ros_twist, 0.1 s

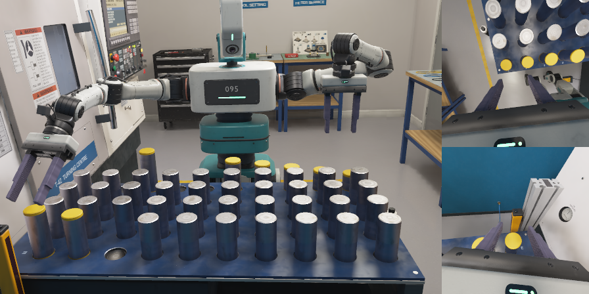R 800 -459 163, 74 -19 -65, -26 -97 0, 70. L 386 349 193, 0 0 -100, 0 -100 0, 70. Camera 1624 85 579, -94 -9 -34, -8 100 -4

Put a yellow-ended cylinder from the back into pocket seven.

right_twist: {linear: {x: 0.002, y: -0.004, z: -0.069}, angular: {x: 0.00, y: 0.00, z: 0.00}}
right_gripper: {position: 0.070}
left_twist: {linear: {x: 0.000, y: 0.000, z: 0.000}, angular: {x: 0.00, y: 0.00, z: 0.00}}
left_gripper: {position: 0.070}
